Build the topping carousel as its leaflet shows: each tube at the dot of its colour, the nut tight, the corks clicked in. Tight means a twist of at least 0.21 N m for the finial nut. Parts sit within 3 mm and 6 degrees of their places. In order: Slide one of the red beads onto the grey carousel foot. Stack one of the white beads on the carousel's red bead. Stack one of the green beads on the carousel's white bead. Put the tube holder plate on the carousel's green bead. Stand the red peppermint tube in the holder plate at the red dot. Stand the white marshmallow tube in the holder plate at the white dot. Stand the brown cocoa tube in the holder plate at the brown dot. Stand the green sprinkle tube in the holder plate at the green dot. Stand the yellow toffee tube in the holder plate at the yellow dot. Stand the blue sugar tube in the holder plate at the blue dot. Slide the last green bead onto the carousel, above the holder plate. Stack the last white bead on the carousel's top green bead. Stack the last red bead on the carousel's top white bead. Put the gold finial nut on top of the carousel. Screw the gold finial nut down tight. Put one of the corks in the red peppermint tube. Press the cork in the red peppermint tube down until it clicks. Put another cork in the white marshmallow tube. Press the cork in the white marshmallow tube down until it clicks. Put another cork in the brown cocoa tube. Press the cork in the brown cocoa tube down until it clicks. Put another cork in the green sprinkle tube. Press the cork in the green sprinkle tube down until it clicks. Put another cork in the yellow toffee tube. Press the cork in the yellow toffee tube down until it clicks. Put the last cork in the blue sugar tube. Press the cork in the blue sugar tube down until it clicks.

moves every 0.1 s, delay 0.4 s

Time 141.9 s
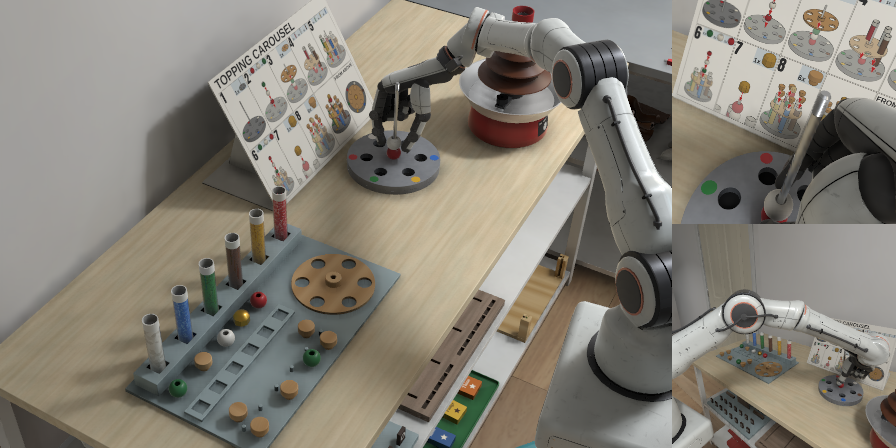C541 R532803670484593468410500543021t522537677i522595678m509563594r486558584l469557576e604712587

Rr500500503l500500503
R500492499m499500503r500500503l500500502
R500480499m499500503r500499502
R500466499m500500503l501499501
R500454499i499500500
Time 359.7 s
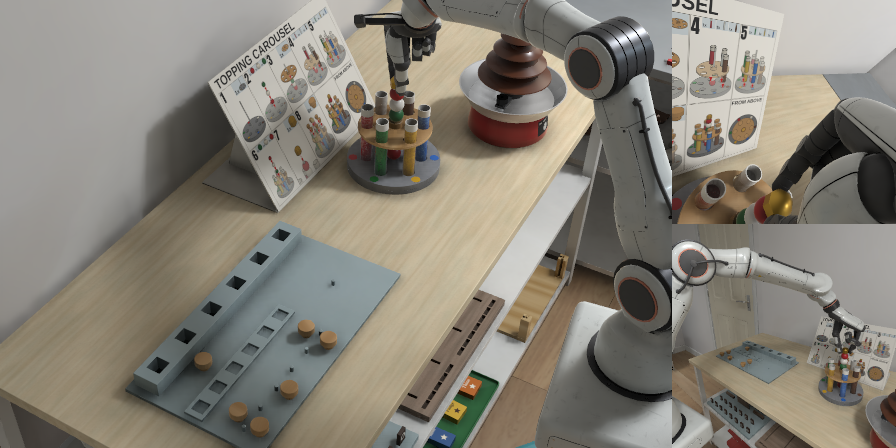C541 R532766669500600500492500600010t518544677i523589679m509563599r486559588l469558580e599684554

Rt484504500i514496500
Rt483509500i515492500
Rt490510499i509491499
Rt500510500i501491499
Rt507511500i495489498
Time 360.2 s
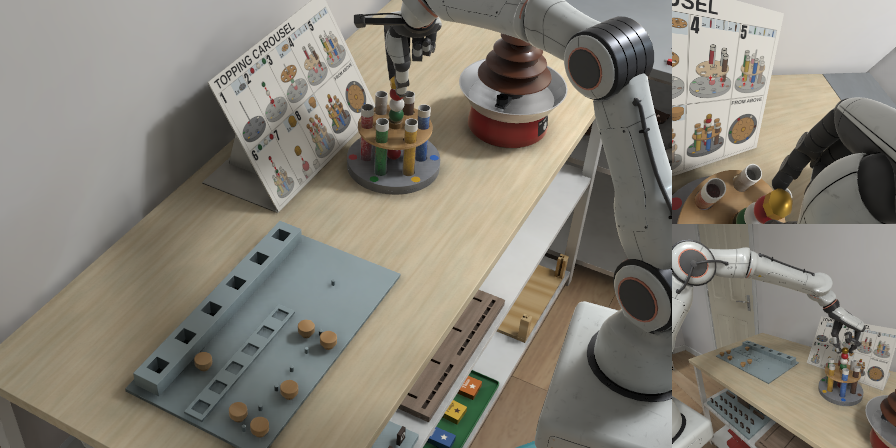C541 R532766669500600500492500600015t511541677i531591679m509563599r486559588l469558580e599684554

Rt510511499i494488497
Rt511507499i495492497
Ri495492497
Rt512506499i495493497
R501499499t513506499i494493497
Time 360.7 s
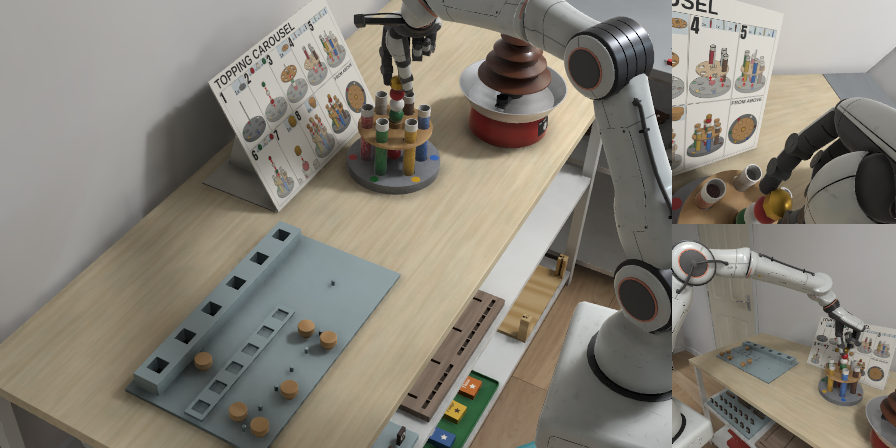C541 R532766669500600500493500600000t503552677i538581679m509563599r486559588l469558580e599684554

Rt515507498i493493496
Rt515508497i492492496
Rt516509497i493491496
Rt515510497i494490497
Rt514511497
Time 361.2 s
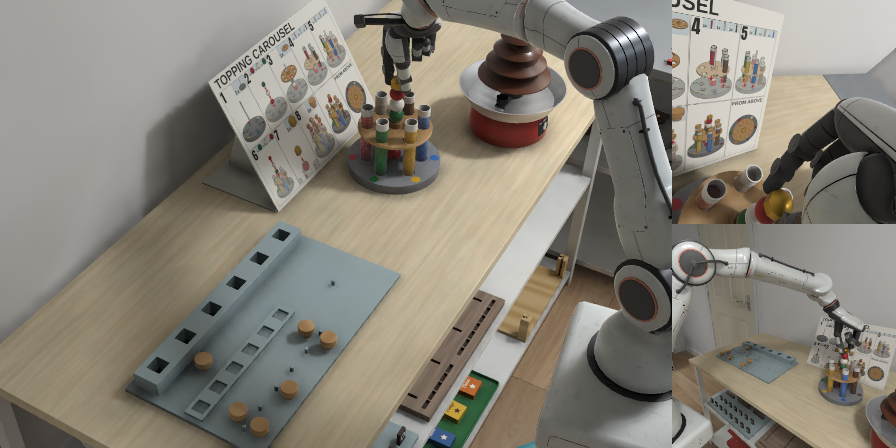C541 R532766669500600500492500600004t507549677i532584679m509563599r486559588l469558580e599684554

Rt508510498i498490497
Rt507502500i499498499
Rt506495500i499504499
Ri499504500
hold
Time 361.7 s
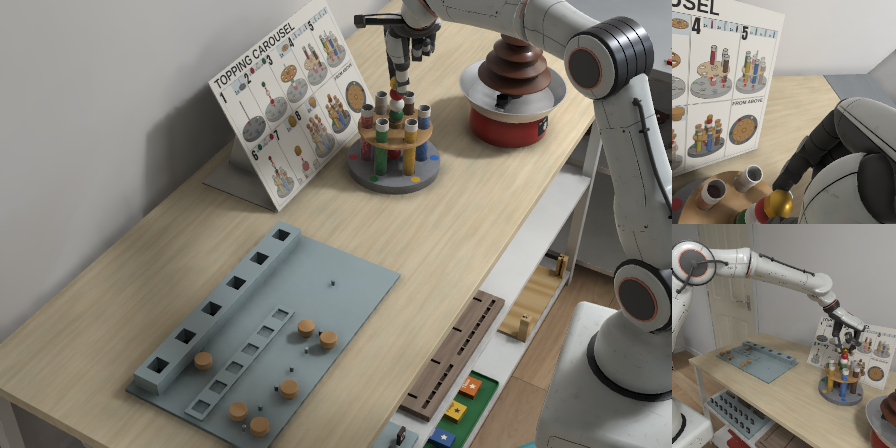C541 R532766669500600500492500600010t515545676i523588679m509563599r486559588l469558580e599684554

hold
hold
hold
Rm500500502r500500501
Ri499501499m499500503r500500503l500499502
Rm499500503l500500502
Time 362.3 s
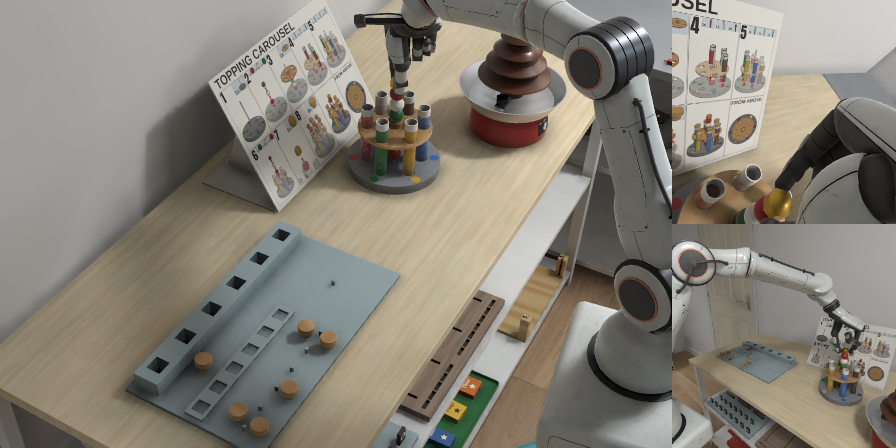C541 R532766669500600500492500600017t521540676i522592679m510563599r486559588l469558580e599684554

Rt500497500i500503499m499500503r500500503l500500502
Rr500500503l501499502
R501499499500499500500i500502500m500499502r500499502
R501499499500496500500r500499502
R501499500500493500500m500499501r500499501l501499501
R501499500500492500500
R501499499500491501500
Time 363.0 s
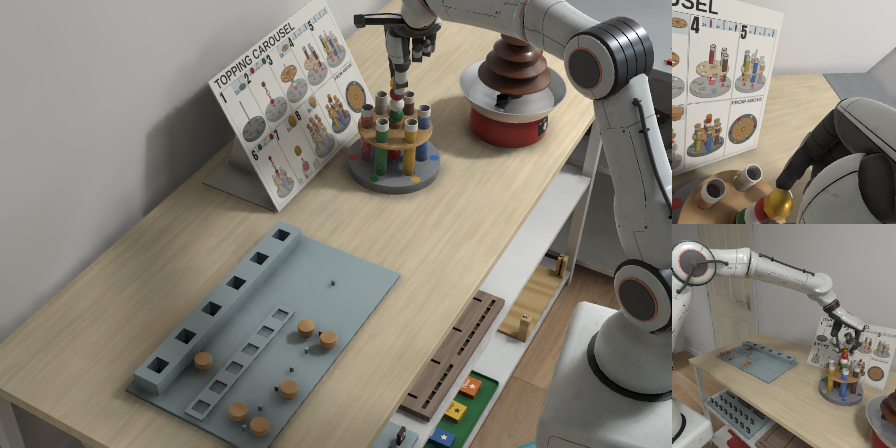C541 R532766669500600500492500600020t521537676i522595678m509563604r486558592l469557583e599684554

R501499499500491501500l500499501
R502499499500491501500
R501500500500491500500
R501499500500491500500
R501499500500491501500
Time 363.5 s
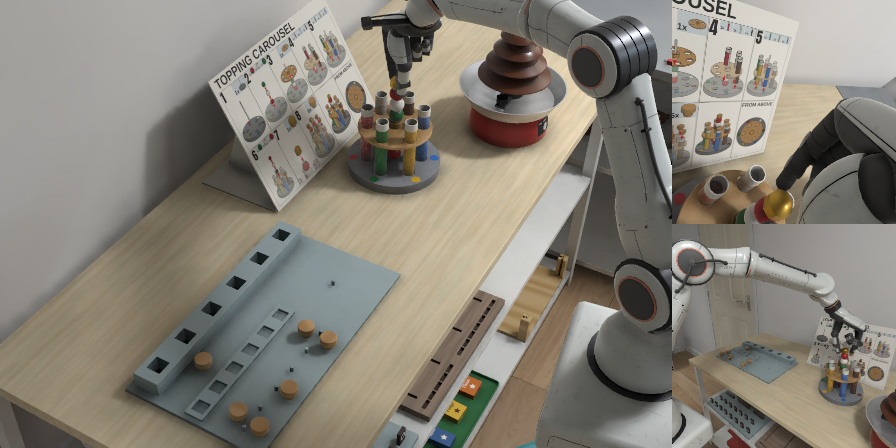C541 R532766669500600500478500598020t521537676i522595678m509562605r486557594l470556584e601683554

R502499499500490501500
R502499499500491501500
R501499500500492501500
R501499500500493501500
R501499499500494501500
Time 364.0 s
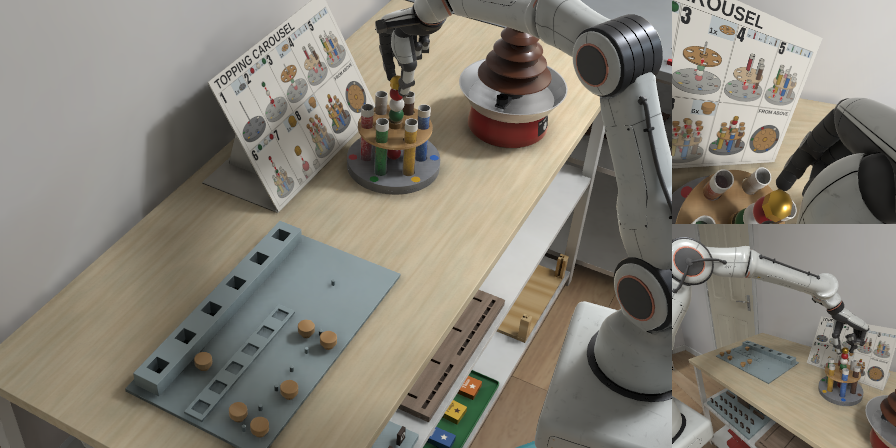C541 R532766669501600500461500592020t521537676i522595678m509562605r486557594l470555585e603683554

hold
R500499499
hold
hold
hold
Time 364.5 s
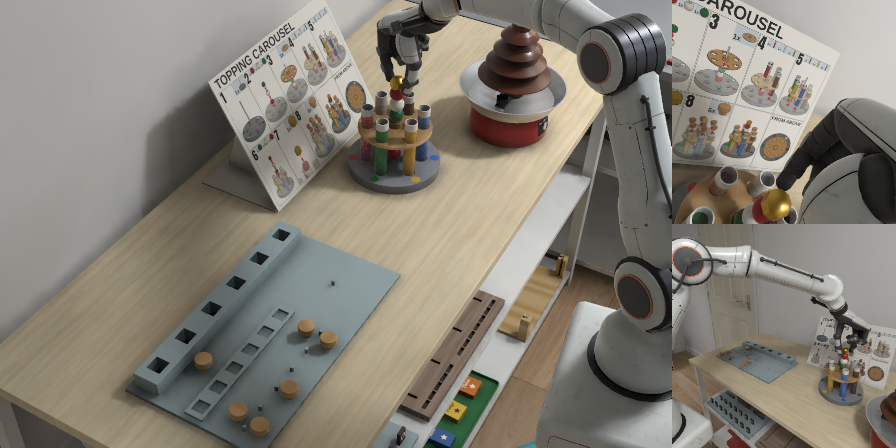C541 R533766670500600500449500586020t521537676i522595678m509562605r486557594l470555585e604683555

hold
R501499497
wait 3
R500499500
R499499500
hold
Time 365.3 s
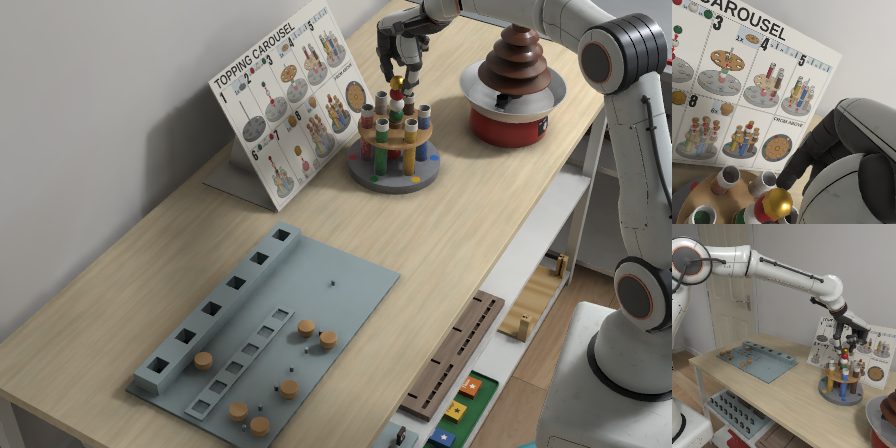C541 R532766669500600500449500586020t521537676i522595678m509562605r486557594l470555585e604683555

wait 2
Rt500505500i499496500
Rt500510500i500491500
Rt500503500i500497500l500500499
Rt501507498i502493498m500500497r500500496l501501497
Rt502513496i502490496m500500495l501501496
Rt501514496i501489496r500500496l501501496
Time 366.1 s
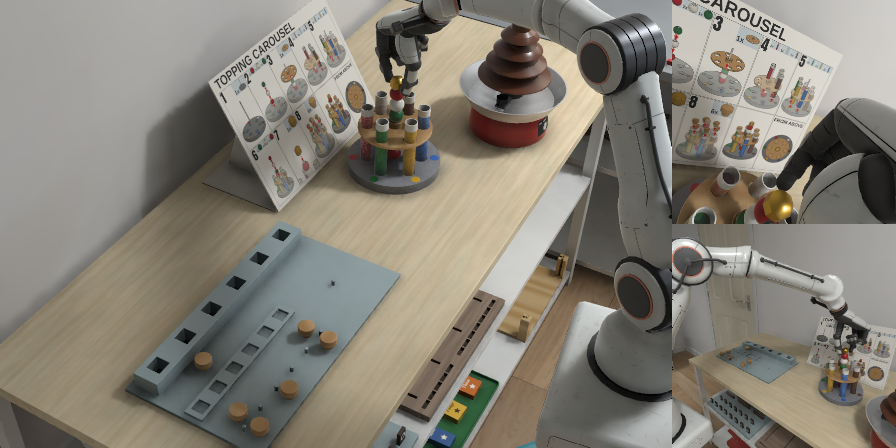C541 R532766669500600500449500586016t521540676i521593678m509562605r486557594l470555585e604683555

R500498500t501515496i501489497m500500495r500500496l501501496
Rm500500496r500500496
Rm500500496r500501496l500501497
Rm500500496r500501496l500501497
Rm500500496r500501496l500501497
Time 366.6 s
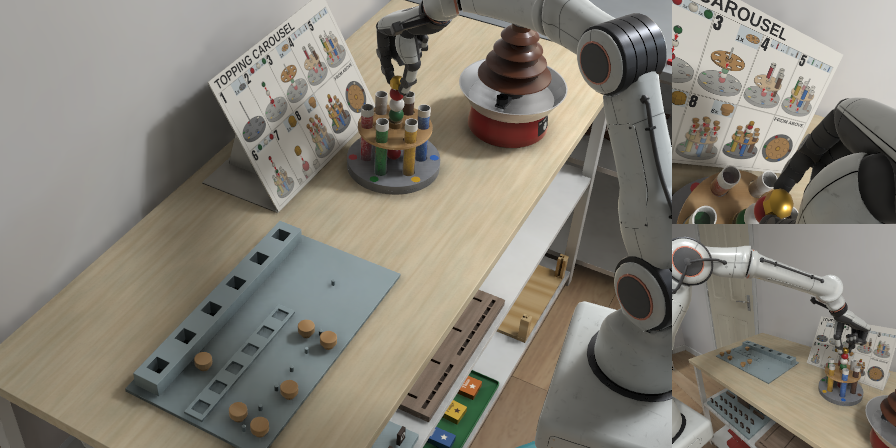C541 R532766669500600500449500586010t521543676i522587677m509562600r486557589l470556580e604683555

R501498500500501500500t502525492i503480493m500500496l500501497
R501498500500502500500t504537486i505468487m500501497r499502498
R500498500500506500500t504538485i506467486m500501497r499502498
R500498500500513500500t504539485i506467486m500501498l500501499
R501498499500517499500t505539485m500501498r500502498
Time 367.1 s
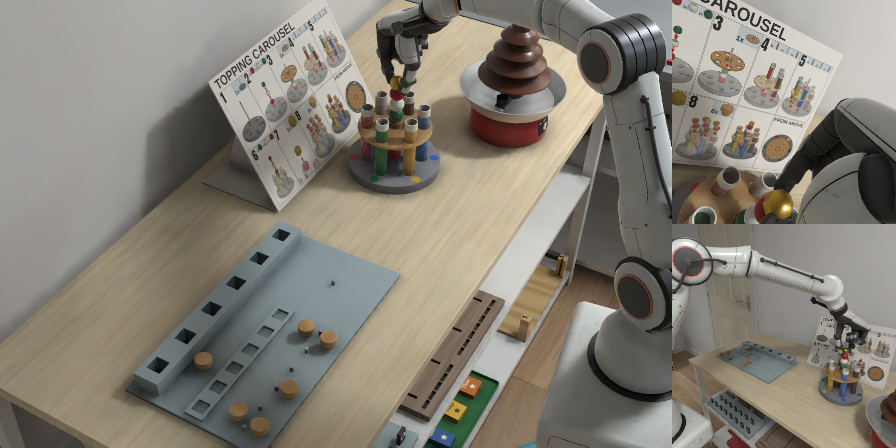C541 R532766669500600500449500586010t521543676i522587677m509562593r486558583l470558575e604683555

R501498499501519499500
R499498499501519499500t507538485i501467485
R499498499501518499500
R500498500500518499500t511538485
R502498500500519499500
